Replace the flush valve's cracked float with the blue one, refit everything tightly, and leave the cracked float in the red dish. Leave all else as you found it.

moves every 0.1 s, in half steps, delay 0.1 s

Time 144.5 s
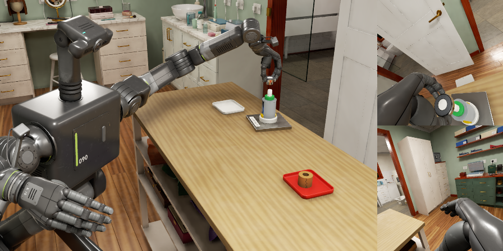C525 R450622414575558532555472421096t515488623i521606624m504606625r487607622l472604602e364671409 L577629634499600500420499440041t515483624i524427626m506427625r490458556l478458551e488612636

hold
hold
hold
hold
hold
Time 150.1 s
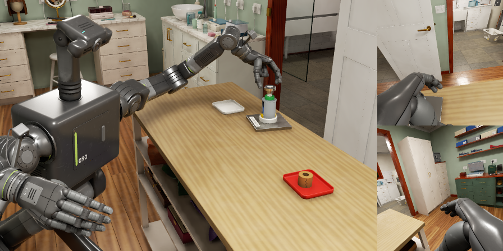C525 R450622414575558532555472421096t515488623i521606624m504606625r487607622l472604602e363671410 L571625607527587458416499445075t515499624i524408626m506408625r490460566l479460559e480630641

hold
hold
hold
hold
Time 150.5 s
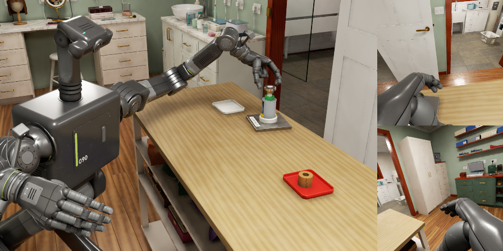C525 R450622414575558532555472421096t515488623i521606624m504606625r487607622l472604602e364671409 L570625606528585456416499446075t515499624i524408626m506408625r490460566l478461560e480632642

hold
hold
hold
hold
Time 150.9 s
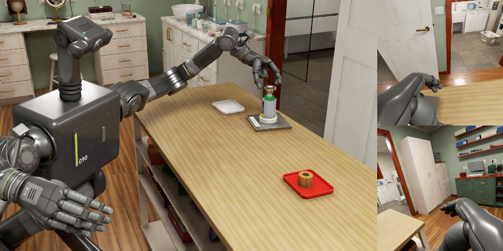C525 R450622414575558532555472421096t515488623i521606624m504606625r487607622l472604602e364671409 L570625606528585456416499446075t515499624i524408626m506408625r490460566l478461560e480632642

hold
hold
hold
hold
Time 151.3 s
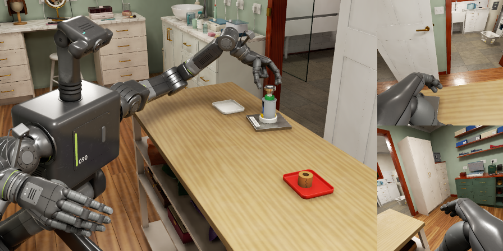C525 R450622414575558532555472421096t515488623i521606624m504606625r487607622l472604602e364671409 L570625606528585456416499446075t515499624i524408626m506408625r490460566l478461560e480632642

done
